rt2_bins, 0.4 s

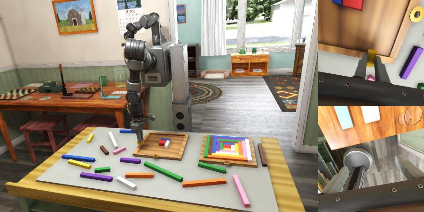R 414 -350 398, 0 0 -100, 0 -100 0, 110. L 22 568 78, 0 0 -100, 1 100 0, 18. Base. Camera -450 1637 711, 29 -89 -35, -96 -28 -8

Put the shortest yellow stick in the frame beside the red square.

0 128 128 128 128 128 128 0 110 110 129 129 128 130 229 128 128 128
